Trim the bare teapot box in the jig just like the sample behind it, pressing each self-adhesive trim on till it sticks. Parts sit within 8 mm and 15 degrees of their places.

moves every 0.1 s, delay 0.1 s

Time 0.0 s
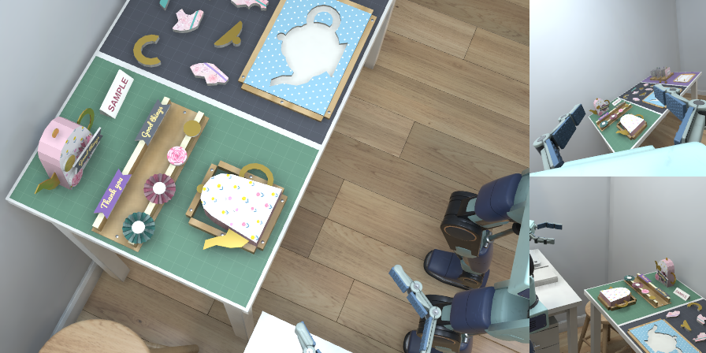C571 R524726286449507586586506551138e605655261

hold
R499501501
R498503503500500499500
R495508506499500497500e498502499
R491514510499500495500e498504497
R487520515498499494500e496505496
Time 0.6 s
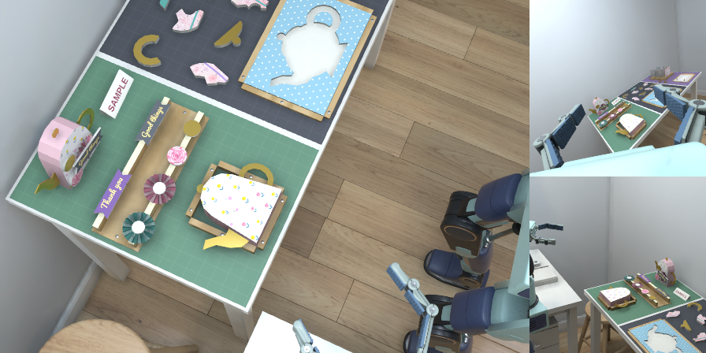C571 R522729288449510586586504551138e604656260

R484525520497499492500e495506496
R483529524497499490500e494507496
R482532527496498489500e493508496
R481534530495498489500e492508496
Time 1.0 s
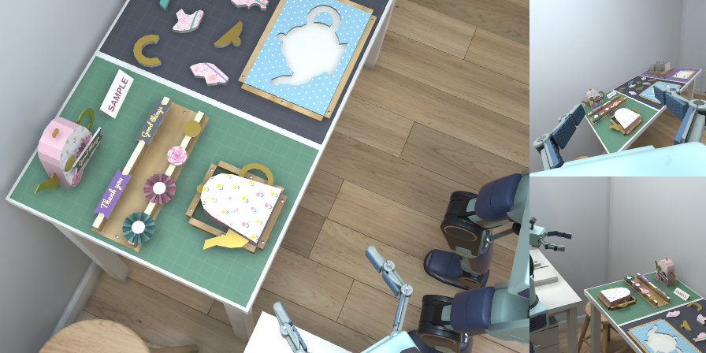C571 R516740297450519585586494552138e601659258

R481535534493498488500e491509496
R481535536492497488500e491510496
R482534536492496489500e490511495
R484532537492496490500e489512495
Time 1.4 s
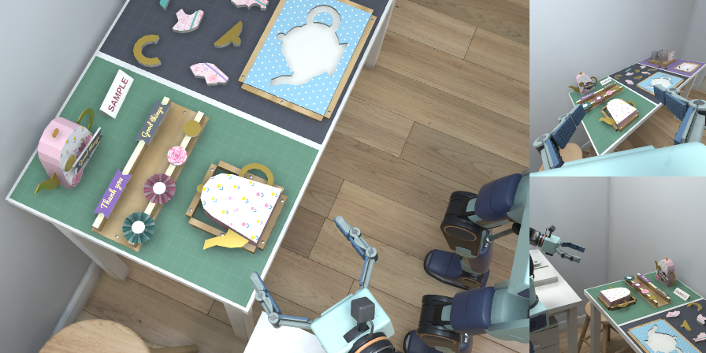C571 R507755312452535581582485555138e597665255

R484528536491495490500e489512496
R485524534490493492500e490512497
R485519533490492494500e489513497
R486514531491492495500e489514496
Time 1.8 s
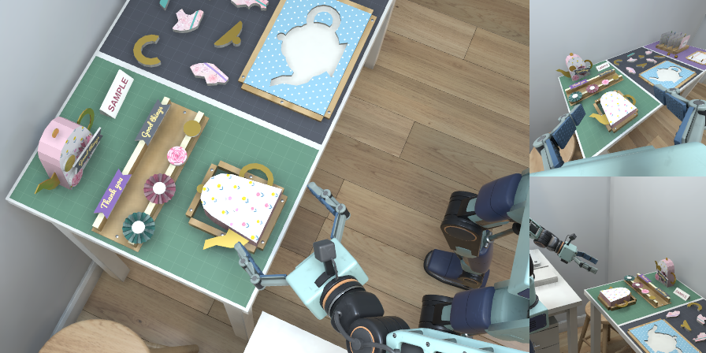C571 R501767328452551571575483563138e591671253

R486508526492491497500e489514497
R487502523493490499500
R488498520493490500500e491514497
R488494516494490501500e491514497
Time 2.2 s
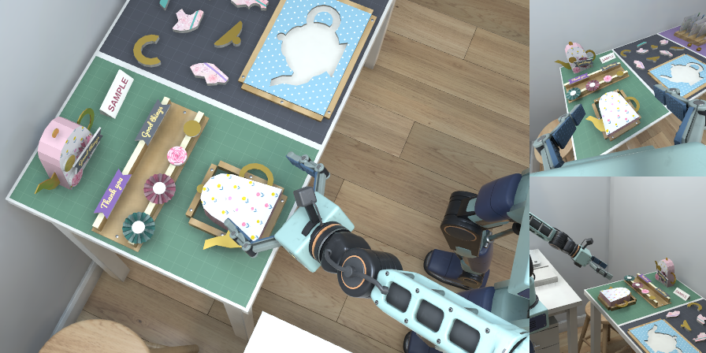C571 R495770339445560558565488575138e587677252

R488489513496490503500e491513498
R489487510497490504500
R491486507498490504500
R493485505498491504500
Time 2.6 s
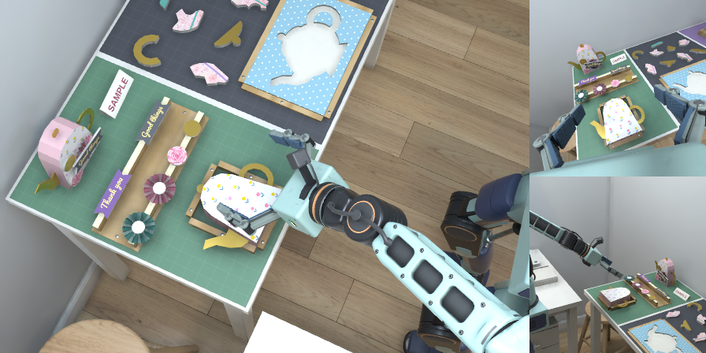C571 R490765344435561545554496584138e583682251

R494486503499492503500
R495488502500493503500
R497491501500495503500
R498493501500497502500
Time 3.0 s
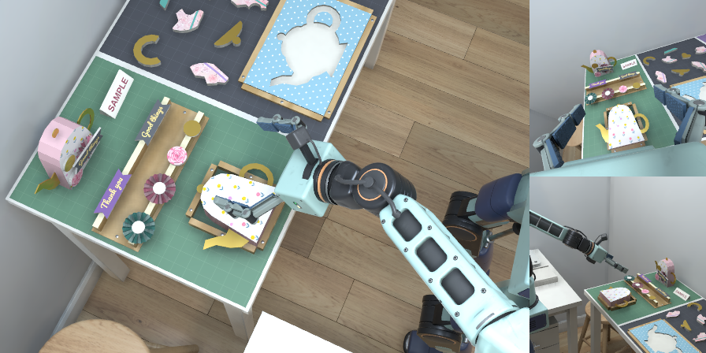C571 R487759346427558536544499590138e581685251

R499496501
hold
hold
R497504504500500500460
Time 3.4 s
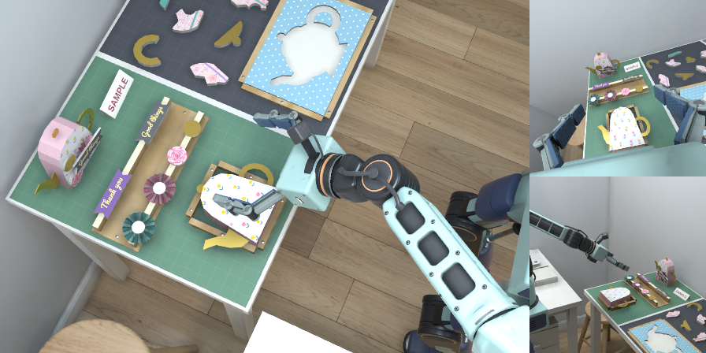C571 R487758346426557535542500591138e581685252

R493509510500500500460
R488517518500500500460
R484523523500500500460
R481527527500500501460
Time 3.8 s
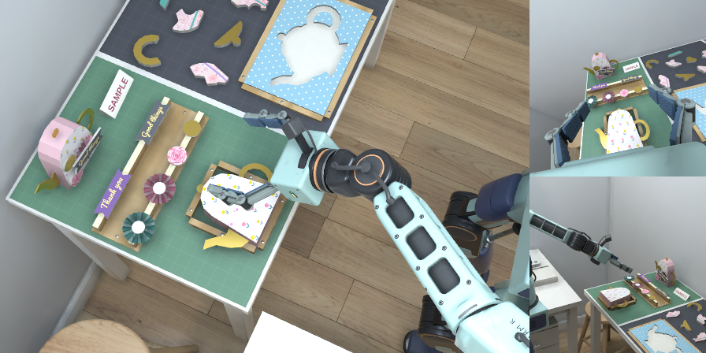C571 R483763351426557535542500591109e571693255

R480529529500500501460
R480530530500500500460e467536522
R480531531500500500470
R481532529
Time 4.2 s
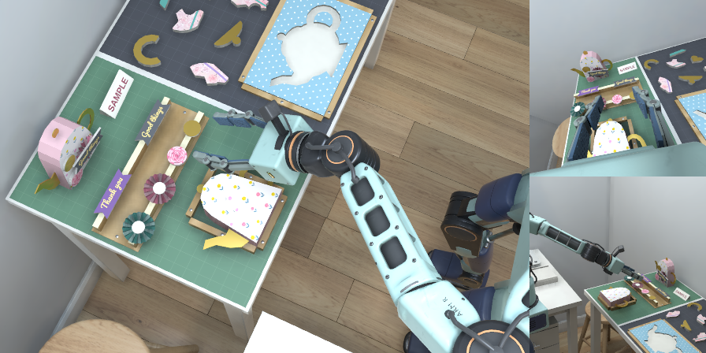C571 R474775364426557535542500591051e556708265

R481532528
R484530524
R487528520
R491520513500500501500
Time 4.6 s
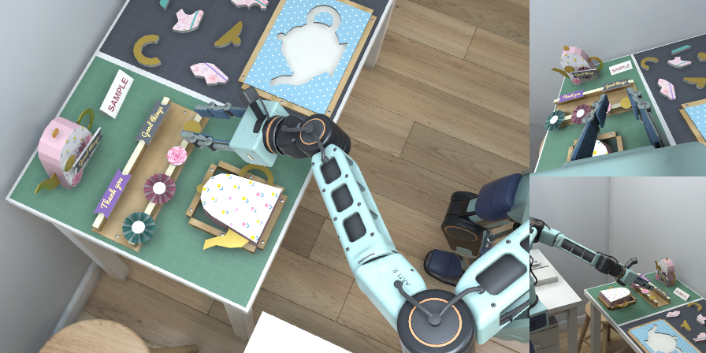C571 R467789376426557535542500591043e548720275

R495513506
R498508502
R499505500
hold
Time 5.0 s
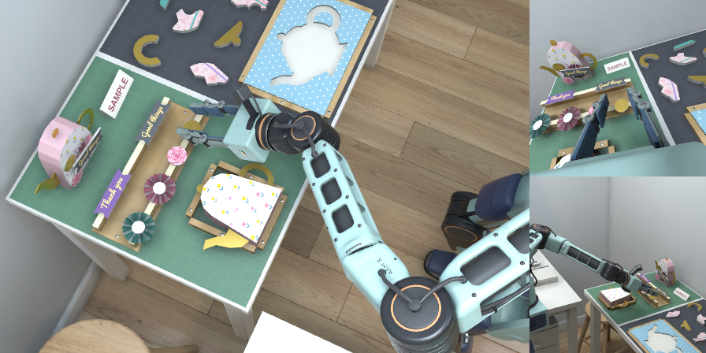C571 R465794378425556535542500591043e547724277

hold
hold
R500504501
R501509501500501500500
R501512501
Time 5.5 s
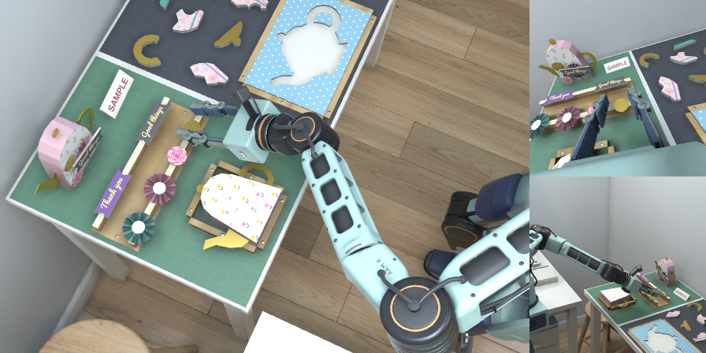C571 R465796379425556535542500591043e547726278

R500510500
R500507500
R500504500
R500502500
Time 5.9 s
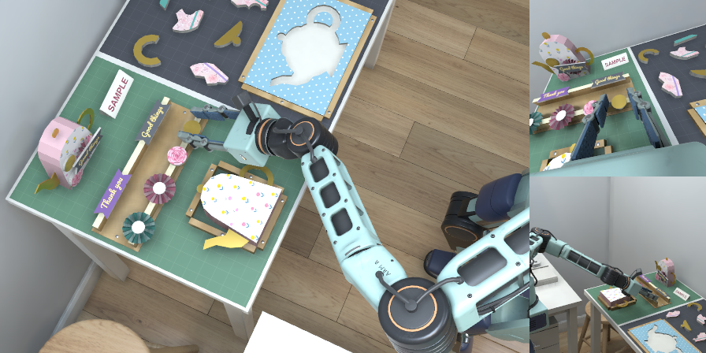C571 R465799379425556536543500590043e547728278

R500501500
hold
hold
R500500500500500500488
hold
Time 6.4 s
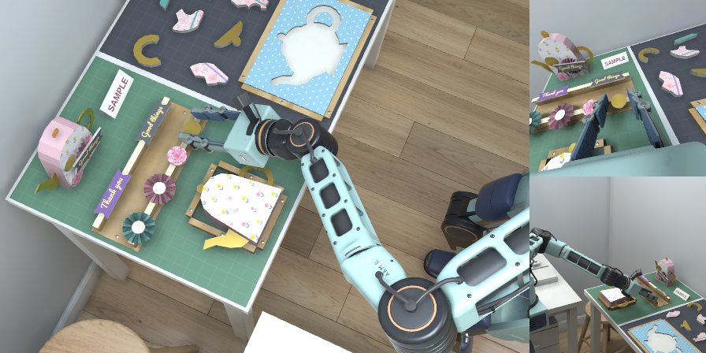C571 R465800379425556536543500590043e547728278

hold
hold
R500499500
R501495499500500500496
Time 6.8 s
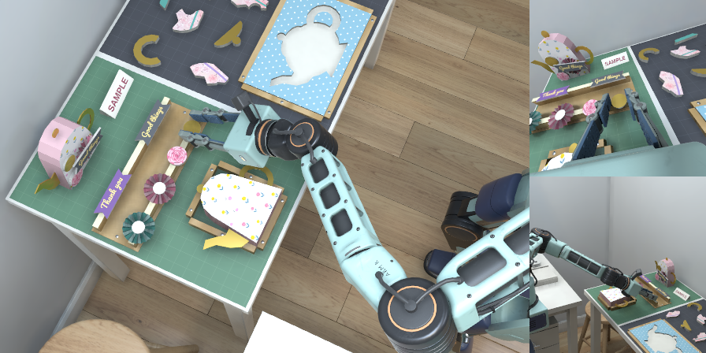C571 R465800379425556536543500590033e547728278

R502490497
R504484488
R507481478
R512481469
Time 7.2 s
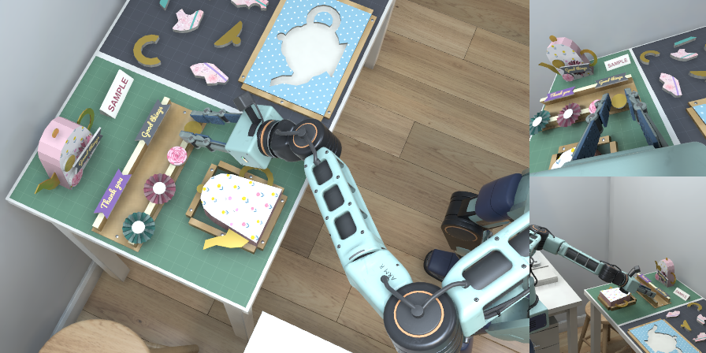C571 R467793374425556535543500590033e550723273

R514484463
R515488459
R516492457500499500500
R516496457
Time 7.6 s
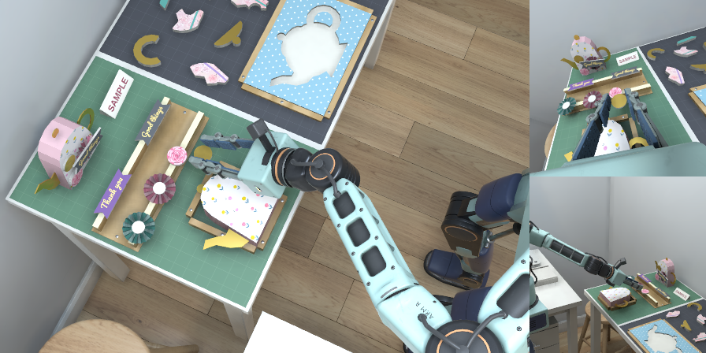C571 R473788356425556535543500591033e562715259

R515498459
R514501462
R513504467
R509506478
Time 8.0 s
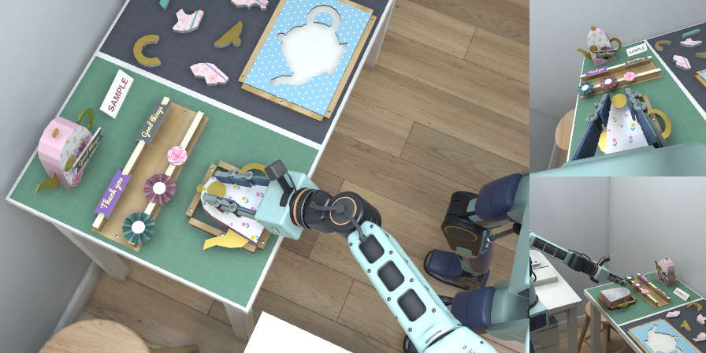C571 R480788340425556535542500591033e576712249

R505506488
R502506494
R500504497
hold
